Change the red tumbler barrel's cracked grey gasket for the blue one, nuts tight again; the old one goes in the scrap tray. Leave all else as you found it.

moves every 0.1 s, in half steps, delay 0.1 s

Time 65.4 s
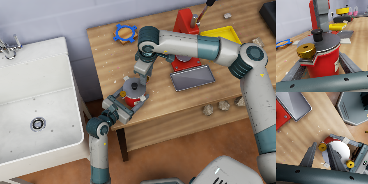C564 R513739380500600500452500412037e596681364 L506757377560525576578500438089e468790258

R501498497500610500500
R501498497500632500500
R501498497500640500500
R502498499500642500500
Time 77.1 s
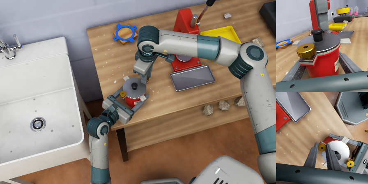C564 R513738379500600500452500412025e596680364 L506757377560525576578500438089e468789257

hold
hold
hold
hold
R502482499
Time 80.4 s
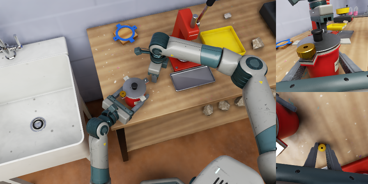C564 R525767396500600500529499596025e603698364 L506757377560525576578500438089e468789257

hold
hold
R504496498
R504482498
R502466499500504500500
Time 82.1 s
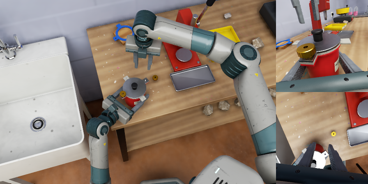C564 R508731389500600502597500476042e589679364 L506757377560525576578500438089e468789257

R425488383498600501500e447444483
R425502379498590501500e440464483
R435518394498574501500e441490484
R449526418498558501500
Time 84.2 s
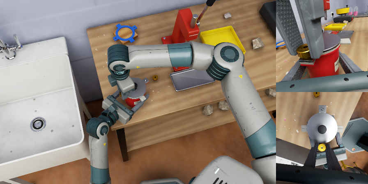C564 R489739362500600500548500412025e574675360 L506757377560525576578500438089e468790257

R502498499500492500500
R502498499500454500500
R502498499500410500500
R502498499500376500500
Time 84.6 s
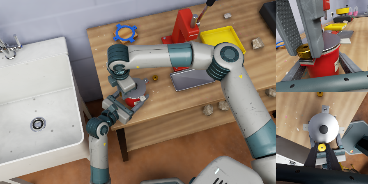C564 R489739362500600500560500420024e574675360 L506757377560525576578500438089e468790257

R502498499500362500500
R504498498500358500500
R504498498500358500500
R504498498500358500500
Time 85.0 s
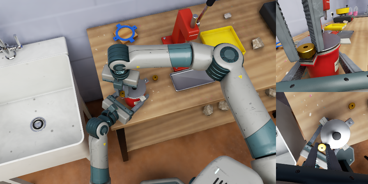C564 R489739362500600500599500487024e574676360 L506757377560525576578500438089e468790257

R504498498500358500500
R504498498500358500500
R504498498502358499500
R504498498502358499500
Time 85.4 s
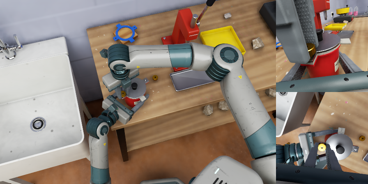C564 R489739362500600500576500565024e574677360 L506757377560525576578500438089e468790257

R504498498502358499500
R504498498502358499500
R502498499502358499500
R502498499502358499500
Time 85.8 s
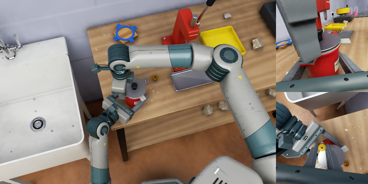C564 R489739362500600500503500600024e574677360 L506757377560525576578500438089e468790257

R502498499502358499500
R502498499500358500500
R502498499500358500500
R503498501500358500500
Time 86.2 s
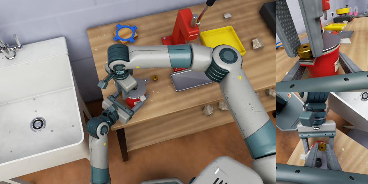C564 R489739362500600500428500569024e573678360 L506757377560525576578500438089e468790257

R502498499500358500500
R502498499500358500500
R504500498502358499500
R504500498500358500500
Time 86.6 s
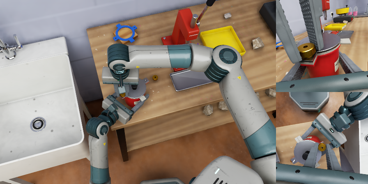C564 R489739362500600500402500482024e573678360 L506757377561525575578500437089e468789257

R502500499500358500500
R502498499500358500500
R502500499500366500500
R502500499501404502500
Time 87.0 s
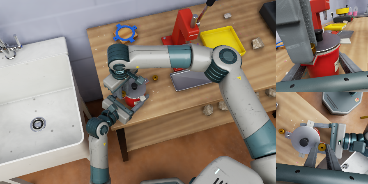C564 R489739362500600500439500421024e573679360 L506757377561525575578500437089e468789257

hold
hold
R502500499500496500500
hold
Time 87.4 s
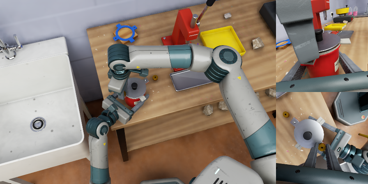C564 R489739362500600500467500406024e574679360 L506757377561525576578500437089e468790257

hold
R502500499500500500513
hold
hold
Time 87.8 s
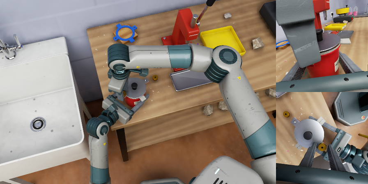C564 R489739362500600500467500406037e573679360 L506757377560525576578500438089e468790257

hold
R503496496500526500500
R503496496500570500500
R503498496501610502500
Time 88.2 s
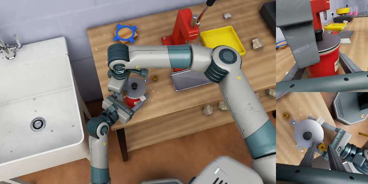C564 R489739362500600500460500408037e573679360 L506757377560525576578500438089e468790257

R501498497503632501500
R502498499500640500500
R502498499500642500500e497504499
R504498498500642500500
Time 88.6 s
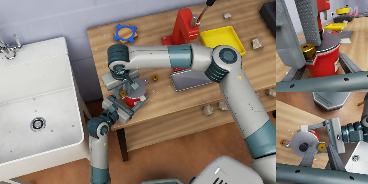C564 R489739362500600500408500461037e573678360 L506757377560525576578500438089e468790257

R504498498500642500500
R503496496500642500500
R501498497501642502500
R501498497501642502500
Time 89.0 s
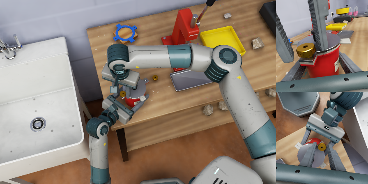C564 R489739362500600500410500543037e573678360 L506757377560525576578500438089e468790257

R504498498501642502500
R504498498500642500500
R502498499500642500500
R502498499500642500500e500506500
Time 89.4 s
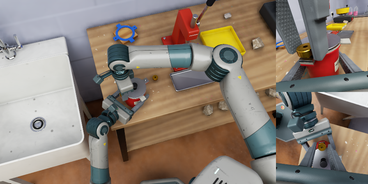C564 R489739362500600500471500596037e574677360 L506757377560525576578500438089e468790257

R501498497501642502500
R503498496501642502500
R504498498501642502500
R504498498500642500500
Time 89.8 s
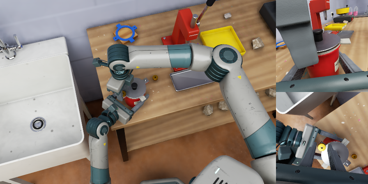C564 R489739362500600500552500586037e573678360 L506757377560525576578500438089e468789257

R502498499500640500500
R501498497500642500500
R501498497500642500500
R504498498500642500500
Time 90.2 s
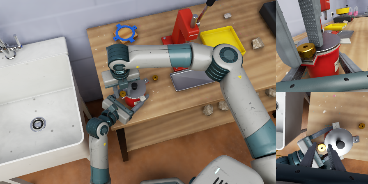C564 R489739362500600500598500519037e574677360 L506757377560525576578500438089e468789257

R504498498500642500500
R504498498500642500500
R503498496500642500500
R503496496500616500500
